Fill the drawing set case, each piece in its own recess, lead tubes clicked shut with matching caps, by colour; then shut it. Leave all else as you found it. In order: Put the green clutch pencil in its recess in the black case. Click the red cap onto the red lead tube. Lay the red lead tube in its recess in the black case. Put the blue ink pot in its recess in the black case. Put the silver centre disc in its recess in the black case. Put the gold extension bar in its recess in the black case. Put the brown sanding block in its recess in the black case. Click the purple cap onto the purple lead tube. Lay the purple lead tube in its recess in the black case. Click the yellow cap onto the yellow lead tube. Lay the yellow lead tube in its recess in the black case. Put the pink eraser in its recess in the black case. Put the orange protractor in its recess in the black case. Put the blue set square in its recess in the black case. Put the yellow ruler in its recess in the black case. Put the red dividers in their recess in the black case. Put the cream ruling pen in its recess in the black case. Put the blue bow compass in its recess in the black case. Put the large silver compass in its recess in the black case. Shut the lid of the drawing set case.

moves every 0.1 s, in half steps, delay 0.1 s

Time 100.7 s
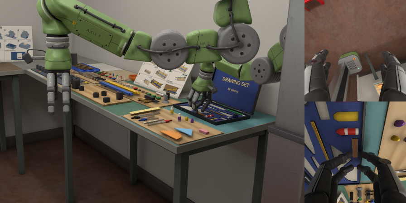C515 R552614653486598517416497446018t518484647i518518647m482511644r482488644e603556578 L438568497500600500481500598126t518574647i518426647m482426647r482574647e511529494

R500474494500502500500i500499500m500503501r500498501
R496468480496512498500m500504501r500497501
R488470462494526496500m500505502r500496502
R484480448490542494500t500499500
R480494438484554492500
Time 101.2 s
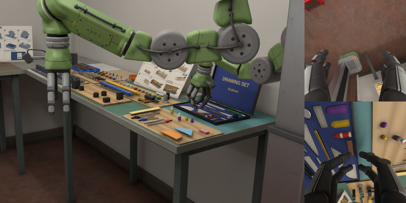C515 R550608648490598516410497457017t518484647i518517647m482515646r482485646e602556577 L438568497500600500481500598126t518574647i518426647m482426647r482574647e511529494

R480502440482558492500r500498500
R482506444484556494500m500501500r500499500
R486508452484548496500
R490508458486540500500
R492508464490530500500
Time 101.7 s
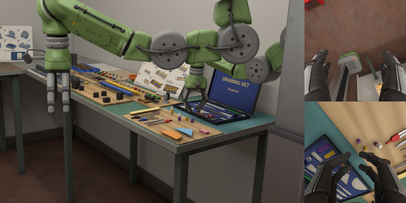C515 R546609634500600504400500503018t518483647i518517647m482516646r482484646e598555574 L437568497500600500481500598126t518574647i518426647m482426647r482574647e511529494

R494510470494520500500
R496512480496510500500
R498514490
hold
R502502500
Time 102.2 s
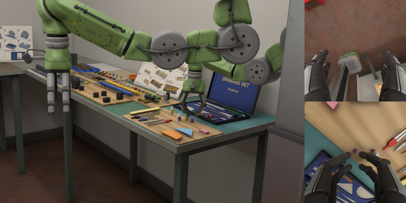C515 R544613628500600500401500516018t518483647i518517647m482517646r482484646e597556573 L438568497500600500481500598126t518574647i518426647m482426647r482574647e511529494

hold
hold
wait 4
R502508500
R504518500
R504524498
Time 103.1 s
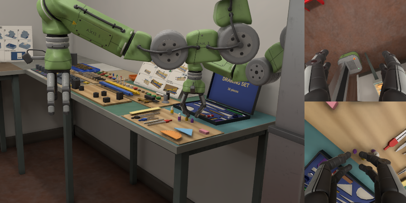C515 R544614628500600500401500515018t518483647i518517647m482517646r482484646e597556573 L438568497500600500481500598126t518574647i518426647m482426647r482574647e511529494

R504520498
R502514498
R502508500
R502504500
hold
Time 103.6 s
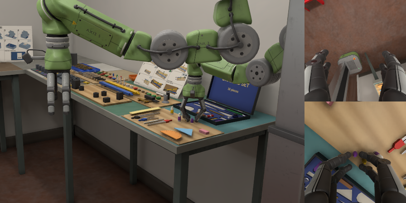C515 R544618628500600500401500516018t518483647i518517647m482517646r482484646e598557573 L438568497500600500481500598126t518574647i518426647m482426647r482574647e511529494

R504500500
Rt500503500i500497500m500498500r500502500
Rt500505500i500495500m500495500r500504500
Rt500505500
Rt500501500i500499500m500499500r500501500
Rt500504498i500494498m500495498r500505498
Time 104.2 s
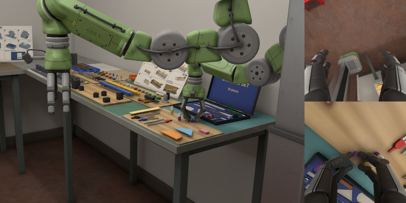C515 R544618628500600500401500516011t518487647i518514647m482513647r482486646e598557573 L438568497500600500481500598126t518574647i518426647m482426647r482574647e511529494

Rt500505497i500492496m500494497r500507497
Rt500506498i500492497m500493498
Rm500496499r500504499
hold
hold
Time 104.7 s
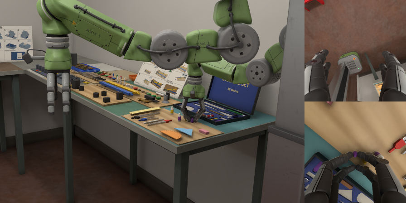C515 R544618628500600500401500516009t518488646i518513646m482507644r482493644e598557573 L438568497500600500481500598126t518574647i518426647m482426647r482574647e511529494

hold
R502496498
R502494498
R502488500
R502482500
R496470502
R486460502
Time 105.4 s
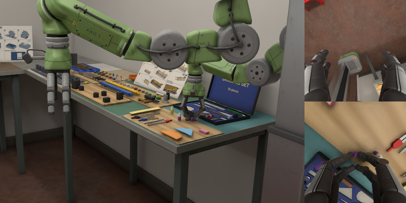C515 R544616628500600500401500516009t518488646i518513646m482507644r482493644e598557573 L438568497500600500481500598126t518574647i518426647m482426647r482574647e511529494

R466458506
R452466506
R448474508
R456484506
R474496504
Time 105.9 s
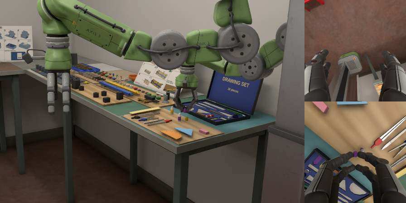C515 R535608630500600500401500516009t518488646i518513646m482507644r482493644e591552577 L438568497500600500481500598126t518574647i518426647m482426647r482574647e511529494

R488502502
R498504500
hold
hold
hold
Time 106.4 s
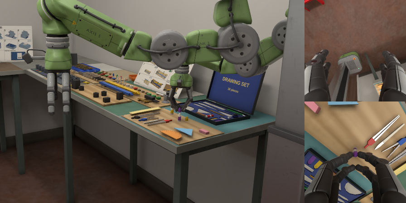C515 R531608630500600500401500516009t518488646i518513646m482507644r482493644e588550579 L438568497500600500481500598126t518574647i518426647m482426647r482574647e511529494

hold
hold
hold
hold
hold
R504498500
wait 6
R504502500
R504506500
R504508500500502500500
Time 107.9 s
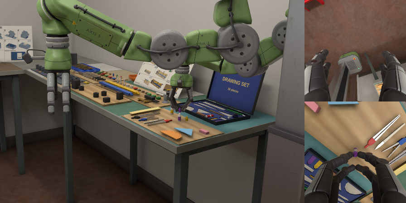C515 R531608631500600500401500516009t518488646i518513646m482507644r482493644e588550579 L438568497500600500481500598126t518574647i518426647m482426647r482574647e511529494

R502508500
R502508500
R502506500t500504499i500495499
R502504500t500501500i500498500m500499500r500501500
R502504500t500499500i500501500m500501500r500499500
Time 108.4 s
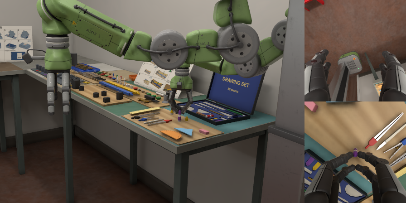C515 R531610631500600500401500516009t518488647i518513647m482507644r482493644e588551579 L438568497500600500481500598126t518574647i518426647m482426647r482574647e511529494

Rt500498500m500502500r500498500
Rt500498499i500502499m500503500r500497500
Rt500497500i500503500m500503500r500497500
Ri500503500m500503500r500497500
Rt500498500i500501500m500505501r500496501
Rm500505501r500495501
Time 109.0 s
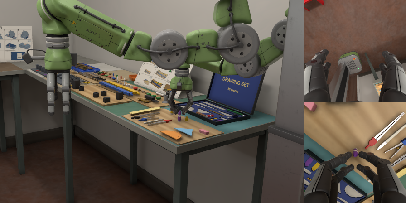C515 R531611631500600500401500516016t518484647i518517646m482511645r482489644e588551579 L438568497500600500481500598126t518574647i518426647m482426647r482574647e511529494

R502496500m500505502r500495502
R502488500
R502480498t500502500i500498500m500499501r500500501
R504476498t500505500i500496500m500496500r500504500
R504478498m500495500r500504500
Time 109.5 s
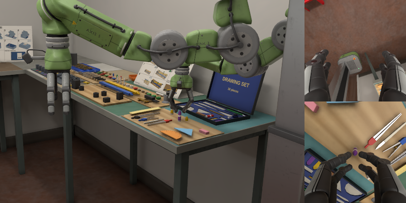C515 R531609631500600500401500516015t518484646i518516646m482515647r482485646e588550579 L438568497500600500481500598126t518574647i518426647m482426647r482574647e511529494

R502486500t500505500i500496500m500495500r500504500
R502496500t500504500i500496500m500495500r500504500
R502502500t500504500i500496500m500495500r500504500
Rt500504500i500496500m500495500r500504500
R504504498t500504500i500496500m500495500r500504500
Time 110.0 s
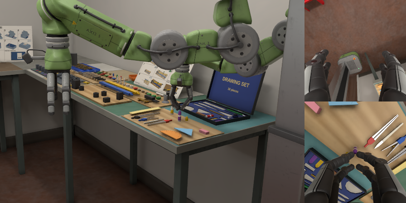C515 R531607631500600500401500516003t518491646i518510646m482508647r482491646e588550579 L438568497500600500481500598126t518574647i518426647m482426647r482574647e511529494

R504506498t500504500i500495500r500504500
R504510498t500501500i500498500m500499500r500502500
R504512498t500505497i500492496m500490495r500509496
R506516496t500505497
R506518496
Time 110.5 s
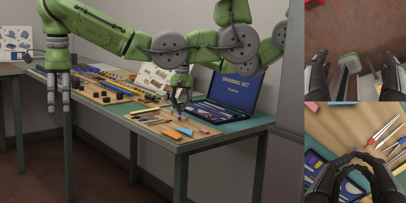C515 R531608631500600500401500516000t518495646i518507646m482505647r482493647e588550579 L438568497500600500481500598126t518574647i518426647m482426647r482574647e511529494

R508522496
R508528496
R510532496
R510534494
R510534494500500498500
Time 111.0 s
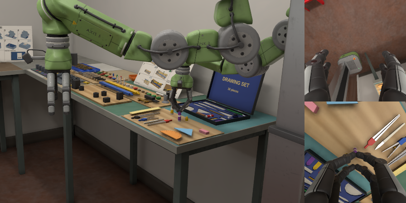C515 R531609631499600500401499516000t518495645i518509645m482505646r482493646e588550579 L438567497500600500481500598126t518574647i518426647m482426647r482574647e511529494

hold
hold
R510536496
R510540496
R512544496
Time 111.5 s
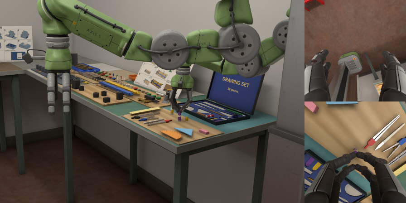C515 R531609630498600500401498516000t518495644i518509645m482505646r482493646e588551579 L438567497500600500481500598126t518574647i518426647m482426647r482574647e511529494

R512546494
hold
hold
Rt500504499i500491497r500509496
Rt500506498i500490496m500489495r500510495
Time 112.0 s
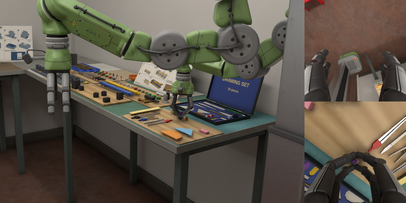C515 R532615630500600499401500516000t518495645i518507646m482505646r482493646e589552578 L437568498500600500481500598126t518574647i518426647m482426647r482574647e511529494

Rt500507497i500489495m500488494r500511494
Ri500488495m500487494r500513494
Rt500508496i500486494m500485493r500514494
R504498498t500509496i500485493m500484492r500515493
Rt500510495i500484492m500483491r500516492
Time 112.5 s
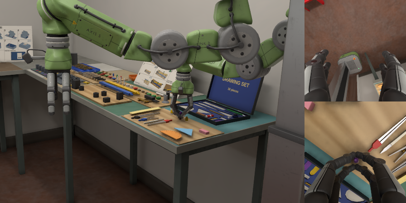C515 R532615630500600500401500516000t518496646i518507646m482504646r482494646e589552578 L438567497500600500481500598126t518574647i518426647m482426647r482574647e511529494

Rt500511495i500483492m500482491r500517491
Rt500512494i500482491m500481490r500519490
Ri500481490m500480489r500520490
R502494498t500513493i500479489m500479488r500521489
R500486500t500514493i500478488m500477487r500522488
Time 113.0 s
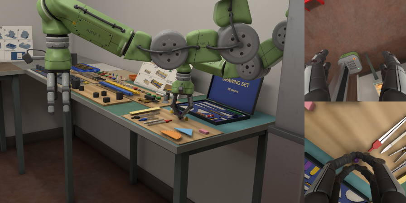C515 R532615629500600500401500516000t518496646i518506646m482504646r482494646e590552577 L438568497500600500481500598126t518574647i518426647m482426647r482574647e511529494

R498476502t500515492i500477487m500476486r500523487
R498470504t500515492i500477487m500475485r500524486
R498470502t500516491i500476486m500474484r500526485
R500474502t500517490i500475485m500473483r500527484
R500478502t500518489i500473483m500472482r500528483
